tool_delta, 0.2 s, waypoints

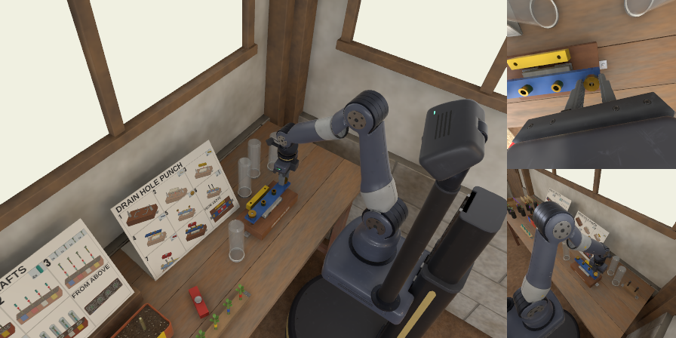R 138 1162 1047, -1 100 0, 48 0 87, 29. Base. Camera 1267, 1 73 69, 100 -2 0

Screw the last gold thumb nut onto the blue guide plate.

R499501503500500505471 B500500500
